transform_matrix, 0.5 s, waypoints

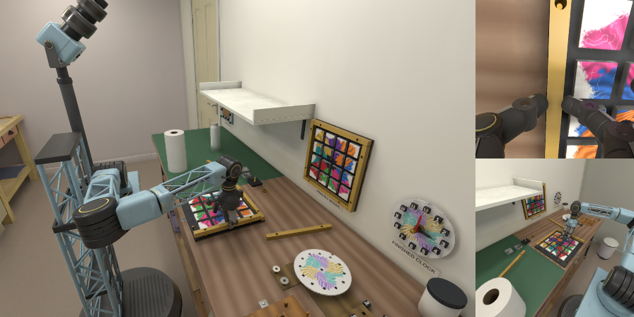R 521 -349 1022, 2 5 -100, -2 100 5, 15, tips 0 -20 175, 30 98 175, 0 18 178, -30 98 175. Base. Camera 213 -1168 1734, 35 84 -42, 92 -39 1
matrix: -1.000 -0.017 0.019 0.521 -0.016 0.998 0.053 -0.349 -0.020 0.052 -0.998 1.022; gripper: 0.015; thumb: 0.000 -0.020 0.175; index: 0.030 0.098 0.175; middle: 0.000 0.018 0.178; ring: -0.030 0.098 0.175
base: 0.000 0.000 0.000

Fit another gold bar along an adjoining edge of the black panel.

matrix: -1.000 -0.018 0.019 0.522 -0.017 0.998 0.052 -0.349 -0.020 0.052 -0.998 1.010; gripper: 0.000; thumb: 0.000 -0.018 0.174; index: 0.030 0.097 0.175; middle: 0.000 0.015 0.177; ring: -0.030 0.097 0.175
